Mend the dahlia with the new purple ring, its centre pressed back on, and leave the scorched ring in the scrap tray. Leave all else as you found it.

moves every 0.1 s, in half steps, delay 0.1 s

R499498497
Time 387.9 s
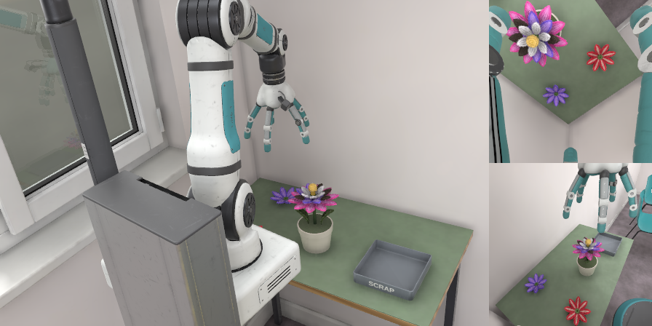C529 R506652565500600500426500567158t500410647i585472647m553573647r447573647l415472647e478550475

Ri502499499l498499499
Ri510497495l490497495
Ri519494489l481494489
Ri518494489l482494489
Ri516495489l484495489
Ri512496490l488496490
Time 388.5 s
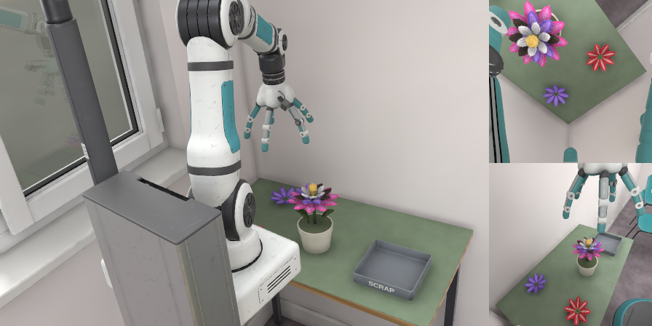C529 R506652565500600500426500567158t500410647i603467637m553573647r447573647l397467637e478550475

hold
Ri505499496l495499496
Ri502500499l498500499
Ri501500500l499500500 B501505500
B505518500
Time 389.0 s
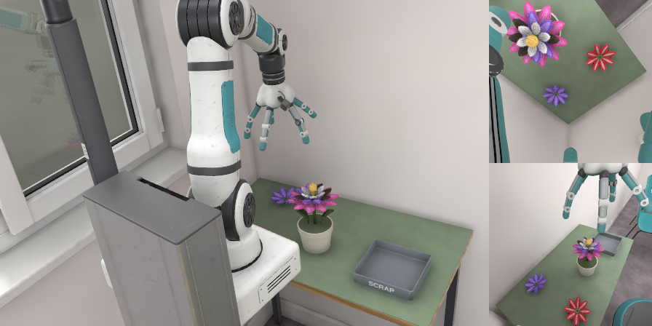C529 R506652565500600500426500567158t500410647i613464629m553573647r447573647l387464629e478550475

B508533500
B510541500
B510540501
B508530501
B504514500
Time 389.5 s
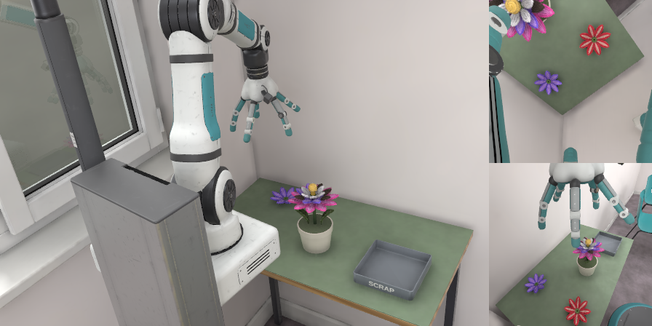C529 R495652582500600499426501567158t500410647i613464629m553573647r447573647l387464629e469550489

hold
hold
hold
hold
hold
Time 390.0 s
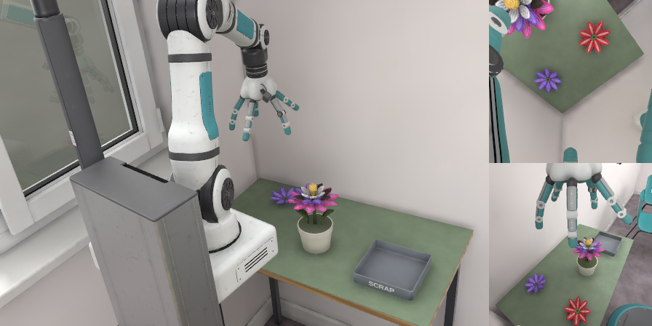C529 R495652582500600500426500567158t500410647i613464629m553573647r447573647l387464629e467550492

hold
hold
hold
hold
R502498497t500502500m499499500r501499500
R506498494t500505500m497496500r503496500
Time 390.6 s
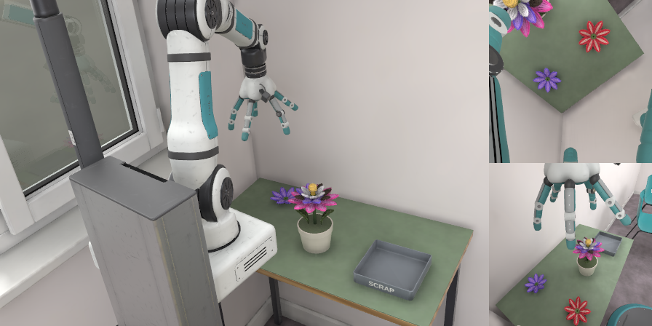C529 R495652582500600500426500567158t500410647i613464629m553573647r447573647l387464629e467550492

R510502492t500508500m495494500r505494500
R513506491t500510500m494492500r506492500
R516512489t500510500m494492500r506492500
R519516488t500508500m494491500r506491500
R522518488t500506500m494491500r506491500
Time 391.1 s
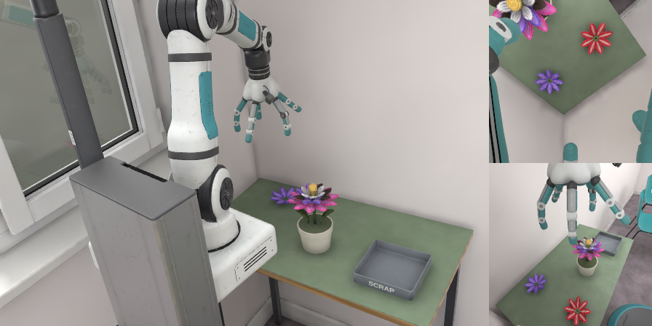C529 R498654581500600500426500567141t500422647i613464629m546564647r454564647l387464629e468550493

R523522486t500505500m494491500r506491500
R526526486t500506500m494491500r506491500
R529528485t500506500m494491500r506491500
R531530484t500507500m493491500r507491500
R530532483t500508500m493491500r507491500
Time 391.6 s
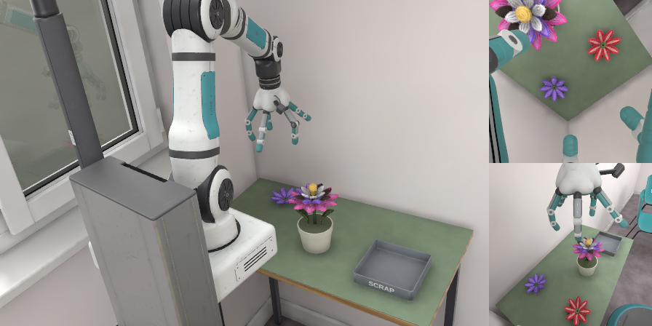C529 R504661578500600500426500567114t500431647i613464629m537551647r463551647l387464629e470551495

R530534483t500508500m493491500r507491500
R530534483t500509500m493491500r507491500
R531534484t500508500m497496500r503496500
R530534483t500509500m497496500r503496500
R530534483t500509500
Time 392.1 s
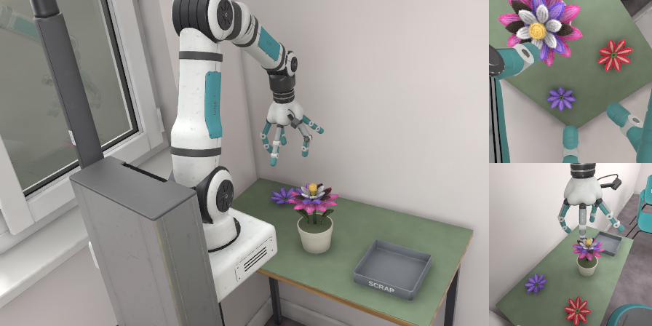C529 R513671575500600500426500567085t500444647i613464629m528539647r472539647l387464629e474553498

R529534485t500505500
R529534485t500506500
R526532486t500503499m498497499r502497499
R523530486t500507498i497500502m496495498r504495498l503500502
R520526487t500501500i500499500m500500499r500500499l500499500
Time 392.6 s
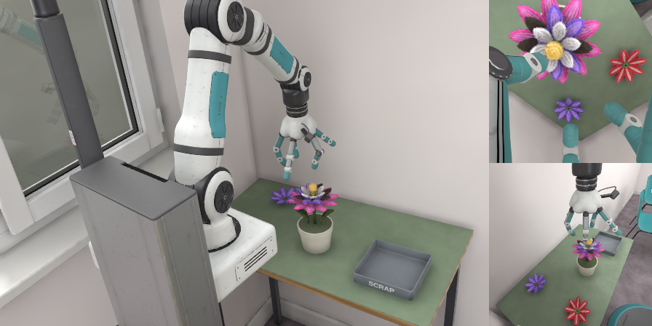C529 R521680571500600500426500567075t500454647i613464629m526536647r474536647l387464629e479555502

R519522488i501500499m501502500r499502500l499500499
R516520489m502503501r498503501
R511518493
R509514494
R506510494
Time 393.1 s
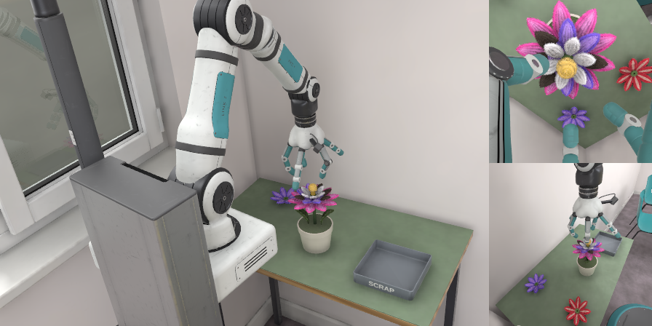C529 R525687569500600500426500567074t500455647i613464629m526536646r474536646l387464629e483557505

R503506495
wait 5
R500498496
hold
R500496496
hold
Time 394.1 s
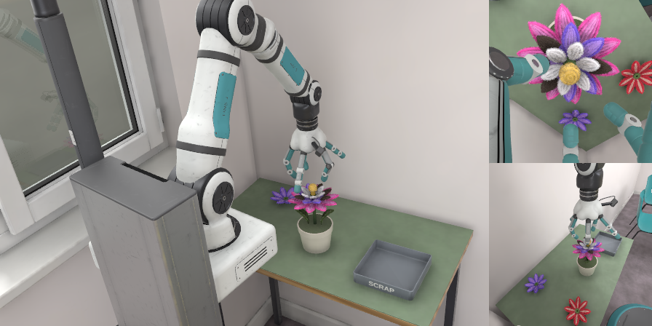C529 R526689569500600500426500567074t500455647i613464629m526537647r474537647l387464629e484558506

hold
R502504494t500502500m499498500r501498500
R501512491t500506500m497496500r503496500
R502524489t500509500m495493500r505493500
R504534490t500511500m494491500r506491500
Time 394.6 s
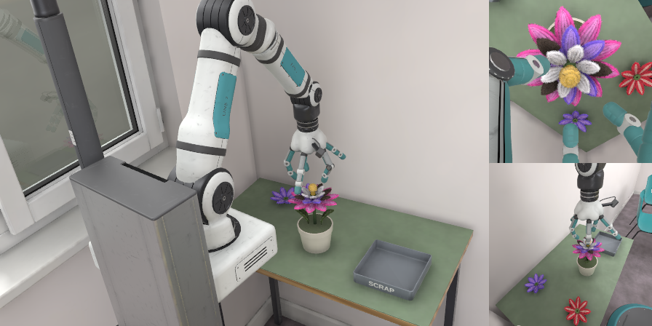C529 R526690568500600500426500567071t500457647i613464629m525535647r475535647l387464629e484558506

R503534492t500511500m493490500r507490500
R500526496t500511500m493490500r507490500
R499518497t500508497i498500502m496494498r504494498l502500502
R499514497t500501500i500499500m499499500r501499500l500499500
R499510497t500501500m499499500r501499500
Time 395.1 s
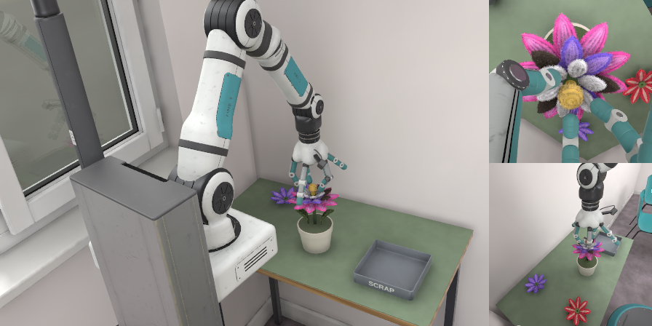C529 R527698567500600500426500567040t500473646i613464629m517523647r483523647l387464629e487561510

R499506497t500507498i499500501m496495498r504495498l501500501
Rt500517492i496502503m491487493r509487493l504502503
Rt500500501i500501500m500499501r500499501l500501500
Rt500501500i500501500m499498500r501498500l500501500
Rt500491504i503499497m504506504r496506504l497499497
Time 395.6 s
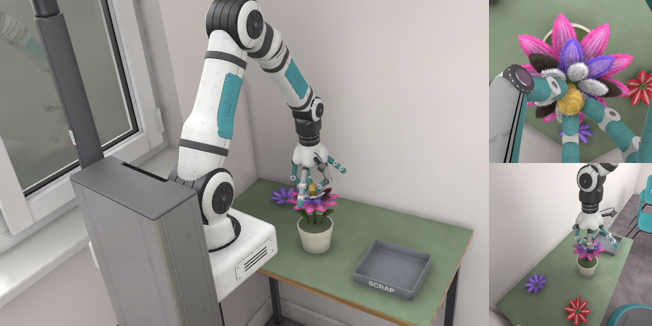C529 R527700567500600500426500567022t500481643i610464632m511516643r488516643l390464632e488562511

Rt500497502m501502502r499502502
Rt500501502m499499502r501499502
Rt500508500m496494500r504494500
Rt500511500m494491500r506491500
Rt500507500m496495500r504495500
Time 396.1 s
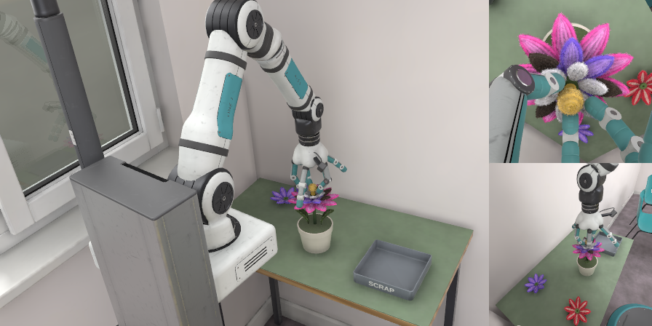C529 R527700567500600500426500567027t500479647i613464629m513518647r487518647l387464629e488562511

R499500497t500507496i498500502m495494496r505494496l502500502
Rt500518487i496501503m490486488r510486488l504501503
Rt500525480i494502505m486480483r514480483l506502505
Rt500525481i494502505m486481484r514481484l506502505
Rt500525482i494502505m486480485r514481485l506502505
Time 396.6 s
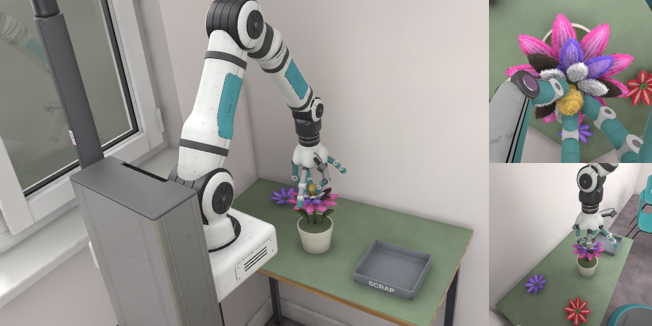C529 R527701567500600500426500567016t500484645i609464632m509513645r490513645l391464632e488562511

R501494498t500523484i494502505l506502505
R501492498i494502504l506502504
Ri494502504m487482486r512483487l506502504
R500490496i494502504l506502504
Ri493502504l507502504
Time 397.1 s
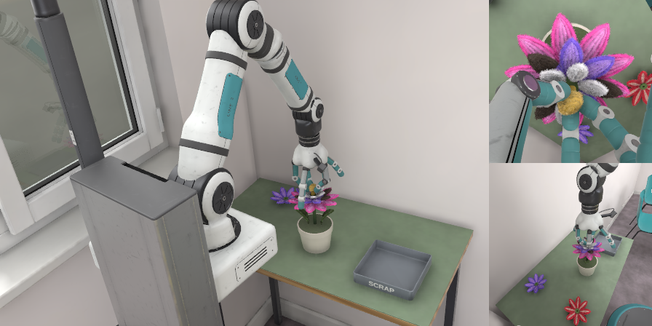C529 R527701567500600500426500567012t500486644i601467638m509512645r492511644l399467638e488562511

Ri493502504l507502504
Ri493502504l507502504
hold
Ri496502502l504502502
Rt500521486m488484487r510484488
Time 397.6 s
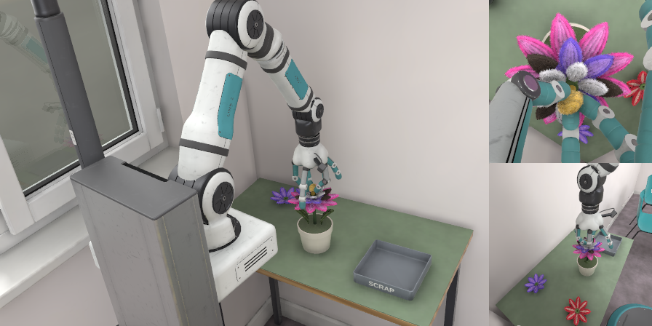C529 R527701567500600500426500567012t500486644i592470644m509511645r492511645l408470644e488562511

R501492498t500515491i497501501m491488491r507489492l503501501
Rt500509495m494492495r504493496
Rt500506497m496495497r502496498
Rt500504498m498496498r501497499
Rt500503499m498497498r500498499
Rt500502499i502499499m499498498r500498499l498499499
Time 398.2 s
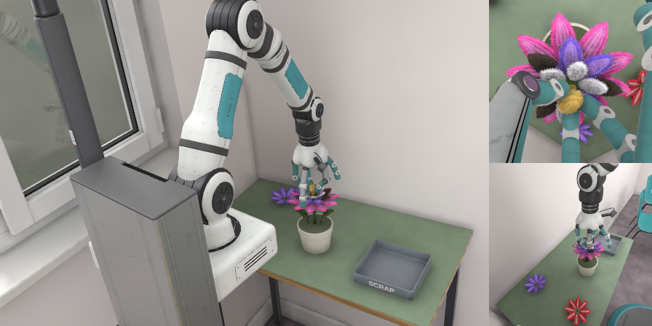C529 R527700567500600500426500567016t500484646i588471645m510513646r491513646l412471645e488562511

Rt500502499i505498498m499498499r500498499l495498498
Rt500501499i508498496r499498499l492498496
Ri509497496m498498499r499498499l491497496
Ri508497495m498498499l492497495
Ri507498496r499498500l493498496
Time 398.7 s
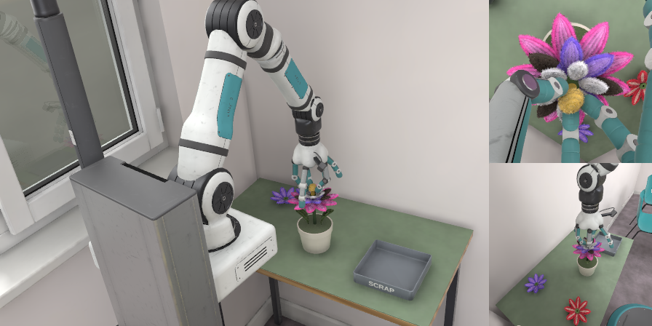C529 R527700567500600500426500567019t500483646i597469641m511514647r490514646l403469641e488562511

Ri506498496m498498499l494498496
R499496497t500501499
R499494497i503499498r501498499l497499498
R499492497
R500488496
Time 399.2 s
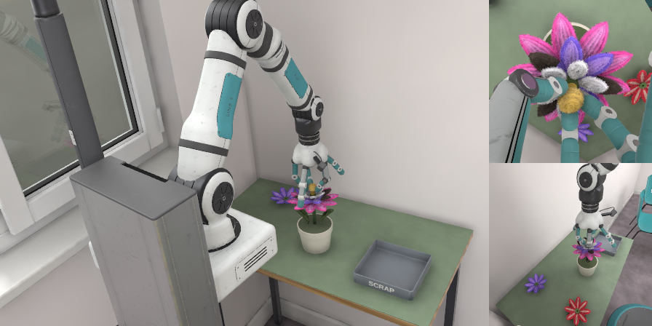C529 R527699567500600500426500567020t500482646i603466637m511515647r489514647l397466637e488561511

R500484496i502500499r501499499l498500499
R499478497
R499472497i501500499l499500499
R501480498i502499498l498499498
hold
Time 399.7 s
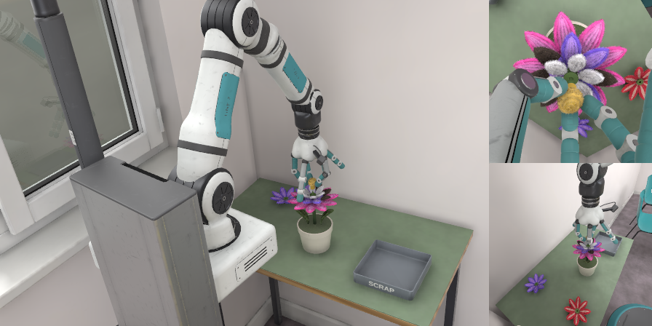C529 R527694567500600500426500567020t500482646i605466636m511514647r489514647l395466636e486559508

Ri500500499l500500499
hold
hold
R501490498502502501500
R504480505502506501500
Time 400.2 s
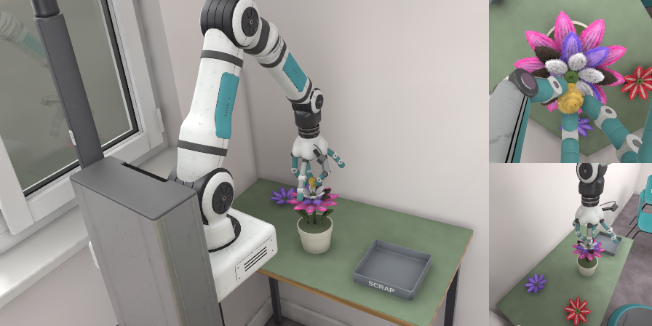C529 R527694567500600500426500567020t500482646i605466635m511514647r489514647l395466635e486559508

R513472517500510500500
R521470530500514500500
R529476544500520500500
R535482553500524500500
R536494559500530500500
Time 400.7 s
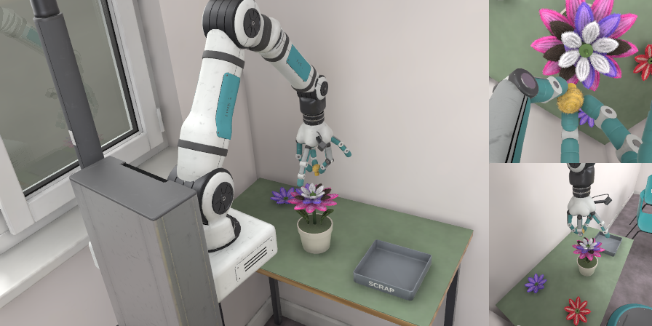C529 R532688576500600500436500577020t500482646i605466635m511514647r489514647l395466635e487560509

R538506560500534500500
R536516556501534498500
R534526550501534498500
R529534544503534499500
R525540539502534501500
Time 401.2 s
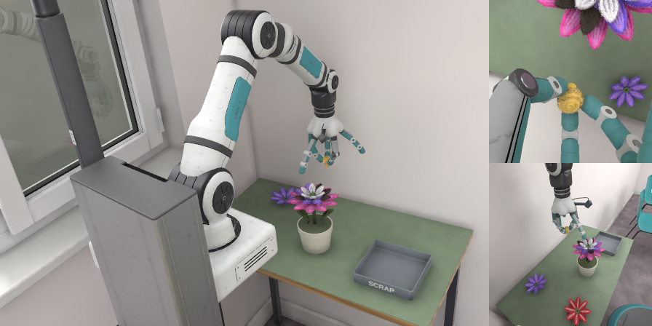C529 R542692592500600499463500593020t500482646i605466635m511514647r489514647l395466635e494571521

R522544533500534500500
R521548530501534498500
R517552525503534499500
R515554521503534499500
R513558517501534498500
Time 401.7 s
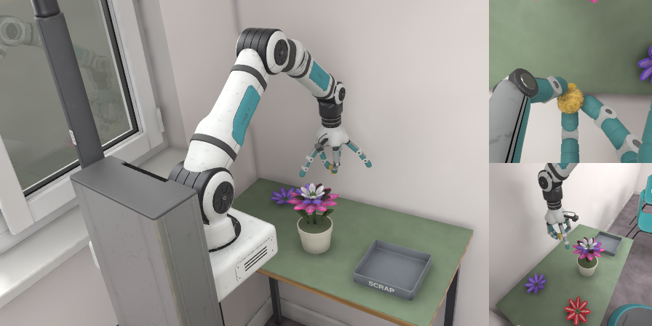C529 R547706601500600500496500600020t500482646i605466635m511514647r489514647l395466635e500583531

R512560515500534500500
R510562514500536500500
R508566510501536498500
R505570508503534499500
R506572506502532501500
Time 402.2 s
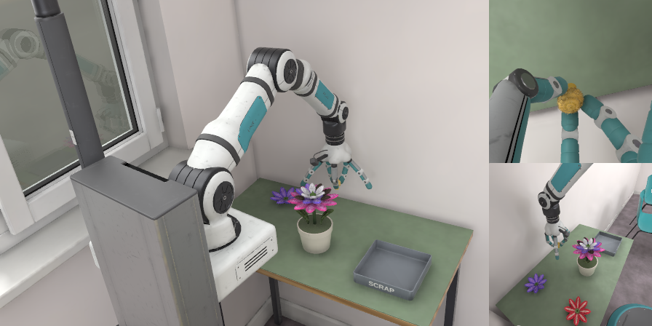C529 R550724606500600500529500596020t500482646i605466635m511514647r489514647l395466635e505597538

R505572503500528500500
R503568502501524498500
R502556501501520498500
R500544500500514500500
R499534497502508501500
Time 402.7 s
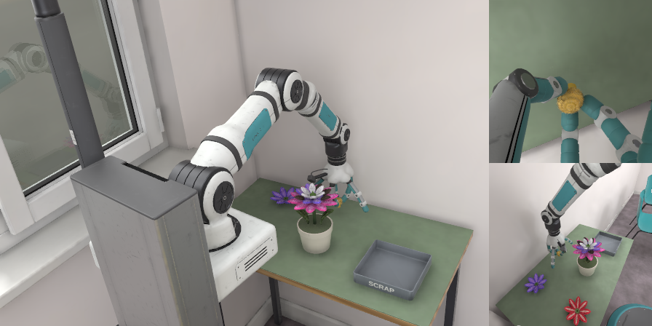C529 R551742607500600499551500586020t500482646i605466635m511514647r489514647l395466635e508612542

R499524497
R501514498
R501508498t500501500r501500500
R499504497m500499500
Rt500499500m500501500r499500500
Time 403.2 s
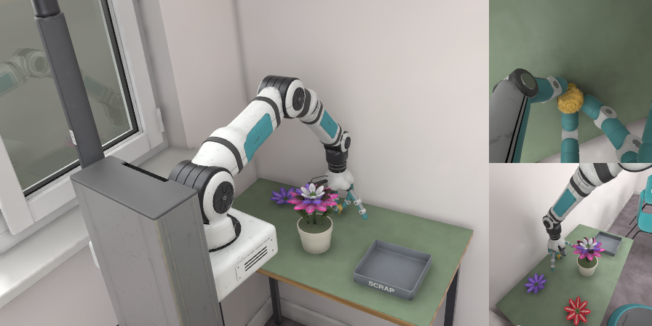C529 R551748607500600500553500585020t500481646i605466635m511514647r489514647l395466635e509617543

Rr499500500
Rt500499500m501501500r499501500
Rt500499500m501501500
Rt500497500m502503500r498503500
Rt500493500i502499498m504506500r496506500l498499498
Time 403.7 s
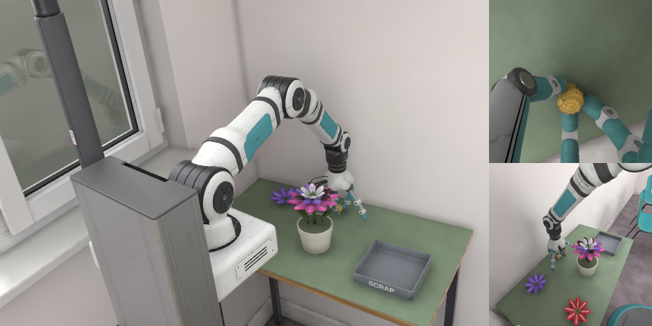C529 R551748607500600500553500585023t500480646i605466635m512516647r488515647l395466635e509618543

Rt500494500i505498497l495498497
Rt500497500r498504500
Rt500499500i504499497l496499497
Ri502499498m500500499l498499498
Ri502499498
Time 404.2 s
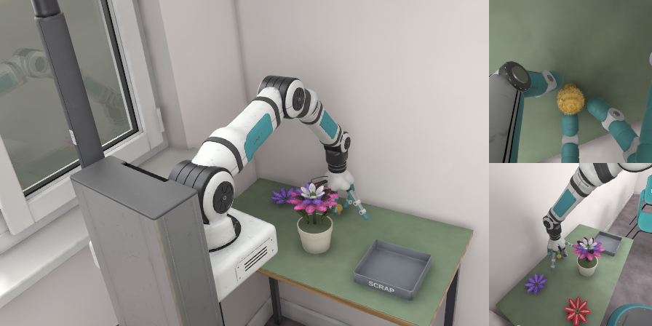C529 R551748607500600500553500585036t500474646i610464632m516521647r485521647l390464632e509618543

Ri503499498
Ri504499496l496499496
Ri502500498
hold
R499496497t500498500m501502500r499502500
R499486497t500495500m503505500r497505500
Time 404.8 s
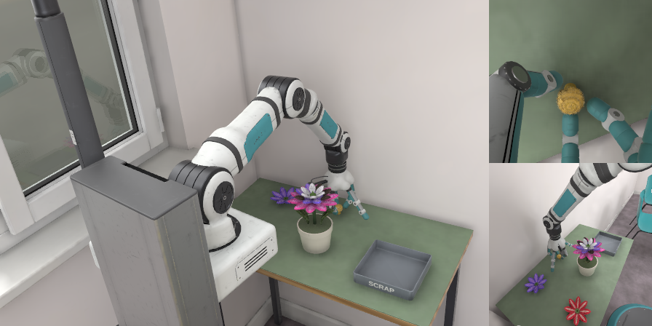C529 R551748607500600500553500585035t500474646i613464629m515521646r485521647l390464632e509618543

R499472497t500491500m505507500r495507500
R501454498m505507500r495507500
R499436497499498497500
R499420494499490497500r498502500
R496408491499484497500
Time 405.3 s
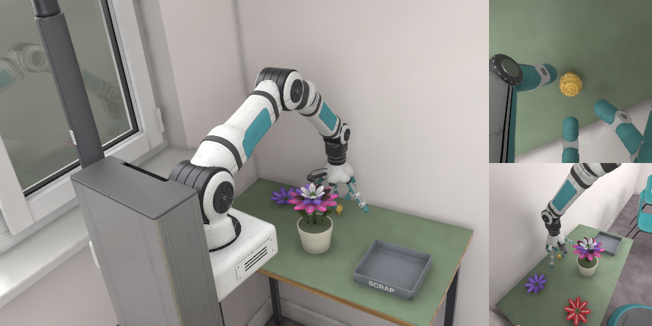C529 R551739607501600500552500585053t500465646i613464629m520528646r480528647l390464632e507610542

R494402484499478497500
R490402479499474494500
R484404473499472494500
R478408464499472494500
R473416452502470494500
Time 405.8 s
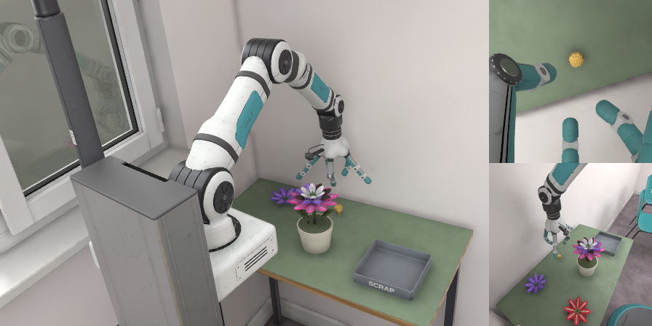C529 R549713603505600501533498594055t500465646i613464629m521529646r479528647l390464632e501589534

R468426442502470494500
R462440429500470496500
R457456423500470496500
R453474418500474496500
R453488418500478496500
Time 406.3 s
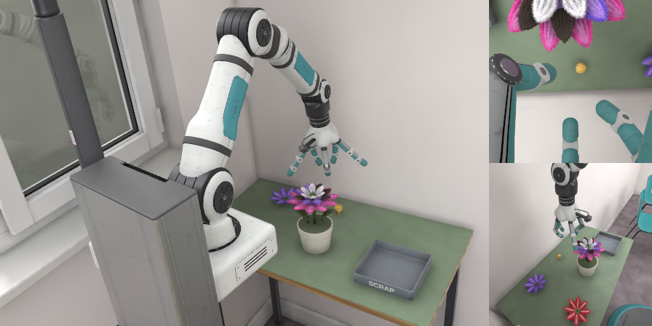C529 R539695587510599504504495600055t500465646i613464629m521529646r479528647l390464632e491567518

R459502427499482497500
R469510440499486497500
R479514458501492498500
R487514475500496500500
R494508487
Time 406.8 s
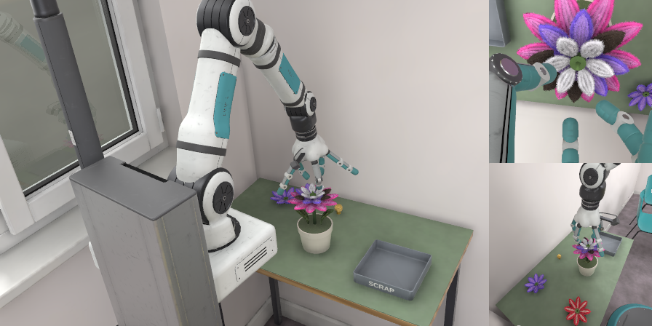C529 R530696569513599507488494599055t500465646i613464629m521529646r479528647l390464632e484559507

hold
hold
R499506497500498500500
R499514497500494500500
R499520497
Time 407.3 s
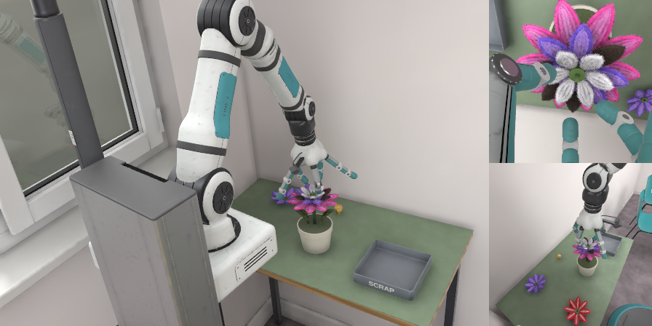C529 R529698568512599507486495599055t500465646i613464629m521529646r479528647l390464632e484559508

R502520497
R502516497
R499512497
R499508497
R499506497t500501500m500499500r501498500l497499497
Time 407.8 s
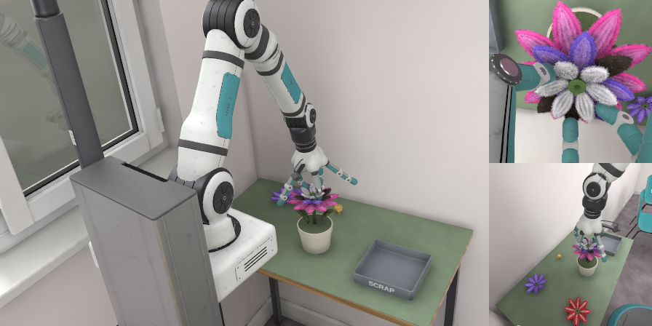C529 R529703568512599507485495599055t500465646i613464629m521529646r479528647l390464632e486561511

R499506497t500504501m498497501r503497500
R501506498
R501506498t500499500m500499500r501500500
R499504497t500502498i499500501m499499499r501498499l498499498
Rt500506497i494501505m498497498r503496498l501500501
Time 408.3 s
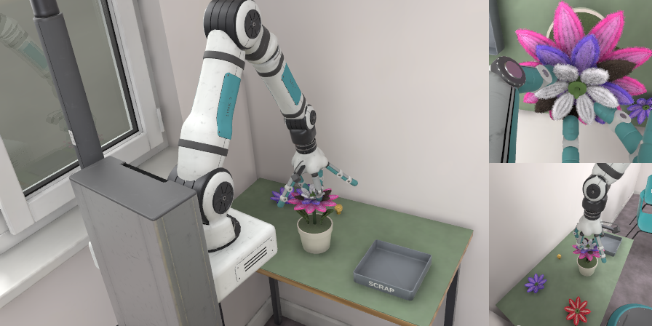C529 R529704568512599507485495599050t500467647i613464629m519527646r481526647l389464631e487562511

Rt500507497m497496498r503495497l505501504
Rt500508498i494502505r503495498l507502506
Ri494502505m497495499r502497499l507502506
Rt500506498i494502505l506502505
R501498498t500504499i494502505m498496499r500500501
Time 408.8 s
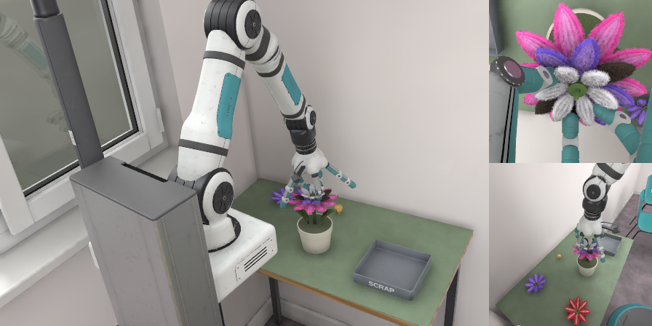C529 R529704568512599507485495599043t500469646i605466635m519527646r485521644l396466637e487562511

Rt500503499i494502504m499497499r499502501
R501496498i494502504
R499492497t500502499i497501502
R499486497t500503499i497501502m498496499l499500499
R499482497i499501501l498500498
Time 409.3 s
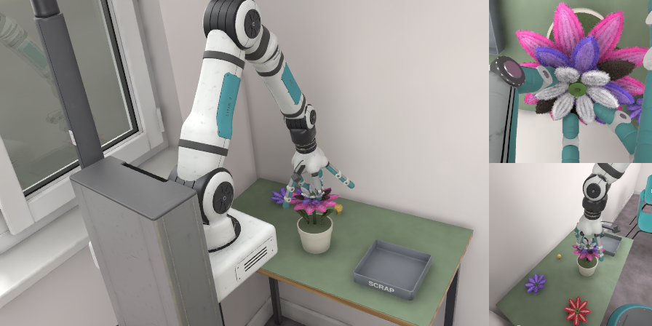C529 R529703568512599507485495599045t500468646i598468641m519527646r484522645l399467639e487561511

R499478497i500500499m498497499l497499498
R501474498
R501472498l495498496
R501470498
R499480497i501500500m499496499l497499498
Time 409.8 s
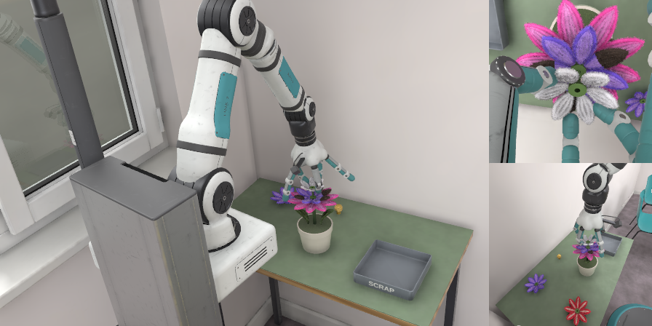C529 R529697568512599507485495599045t500469646i597468640m518527646r484522645l398467638e484559508

Rt500502500
Ri501500500
hold
R500496496
R504490498502498501500i501499499m499497499l499500499
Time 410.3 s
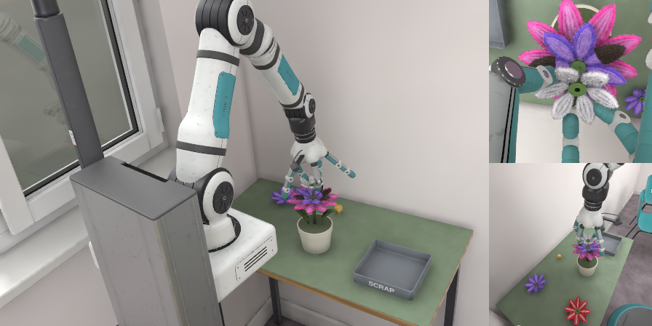C529 R529696568512599507485495599045t500468647i599468640m519527646r484522645l396466637e483558506

R510484499i502499498r499501501l498500499
R526482504500496500500i503499498
R540484509497492501500i503499498m500497499
R556488512498486503500t500502499i503499498l499499499
R570492516498482503500
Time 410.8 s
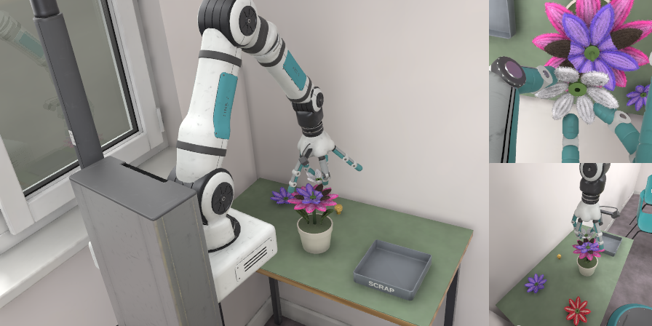C529 R535692570511599507480496598046t500468647i602467638m519527646r483523646l395466636e485558506

R584496520499480502500i502499499l497499497
R590502522496476502500
R589514521496474502500i501500499
R583526522496476502500i501500499
R569542518499478502500
